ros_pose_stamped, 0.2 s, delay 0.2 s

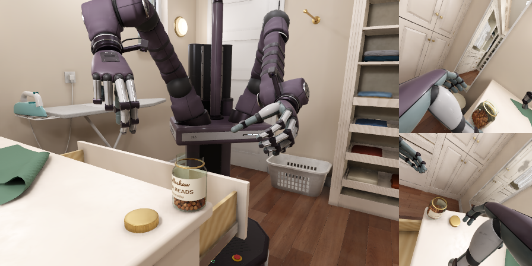R 711 -400 1027, 0 0 -100, 97 25 0, 85, tips 15 -8 140, 24 92 140, 6 92 140, -9 32 70, -22 32 63. L 741 -130 1001, 16 -90 -42, -99 -16 -2, 98, tips 15 15 139, 21 -99 141, 4 -98 140, -13 -99 136, -28 -102 121. Camera 1292 -356 1134, -95 20 -22, 20 98 1
right_pose: {position: {x: 0.7106, y: -0.4002, z: 1.0272}, orientation: {x: -0.613, y: -0.790, z: 0.001, w: 0.002}}
right_gripper: {position: 0.0852}
right_thumb: {thumb_x: 0.0152, thumb_y: -0.0083, thumb_z: 0.1399}
right_index: {index_x: 0.0238, index_y: 0.0922, index_z: 0.1405}
right_middle: {middle_x: 0.0061, middle_y: 0.0916, middle_z: 0.1403}
right_ring: {ring_x: -0.0087, ring_y: 0.0319, ring_z: 0.0701}
right_little: {little_x: -0.0223, little_y: 0.0320, little_z: 0.0629}
left_pose: {position: {x: 0.7407, y: -0.1299, z: 1.0012}, orientation: {x: 0.638, y: -0.549, z: 0.419, w: 0.342}}
left_gripper: {position: 0.0981}
left_thumb: {thumb_x: 0.0149, thumb_y: 0.0146, thumb_z: 0.1394}
left_index: {index_x: 0.0210, index_y: -0.0988, index_z: 0.1408}
left_middle: {middle_x: 0.0041, middle_y: -0.0984, middle_z: 0.1405}
left_ring: {ring_x: -0.0125, ring_y: -0.0995, ring_z: 0.1360}
left_little: {little_x: -0.0275, little_y: -0.1019, little_z: 0.1206}

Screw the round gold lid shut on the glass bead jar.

right_pose: {position: {x: 0.8000, y: -0.3666, z: 0.9950}, orientation: {x: -0.582, y: -0.814, z: -0.001, w: -0.001}}
right_gripper: {position: 0.0850}
right_thumb: {thumb_x: 0.0150, thumb_y: -0.0082, thumb_z: 0.1395}
right_index: {index_x: 0.0237, index_y: 0.0924, index_z: 0.1405}
right_middle: {middle_x: 0.0060, middle_y: 0.0916, middle_z: 0.1403}
right_ring: {ring_x: -0.0087, ring_y: 0.0318, ring_z: 0.0702}
right_little: {little_x: -0.0223, little_y: 0.0321, little_z: 0.0631}
left_pose: {position: {x: 0.7599, y: -0.1906, z: 0.9478}, orientation: {x: 0.587, y: -0.474, z: 0.510, w: 0.413}}
left_gripper: {position: 0.0978}
left_thumb: {thumb_x: 0.0150, thumb_y: 0.0143, thumb_z: 0.1392}
left_index: {index_x: 0.0210, index_y: -0.0990, index_z: 0.1405}
left_middle: {middle_x: 0.0041, middle_y: -0.0987, middle_z: 0.1405}
left_ring: {ring_x: -0.0125, ring_y: -0.0991, ring_z: 0.1360}
left_little: {little_x: -0.0276, little_y: -0.1017, little_z: 0.1205}
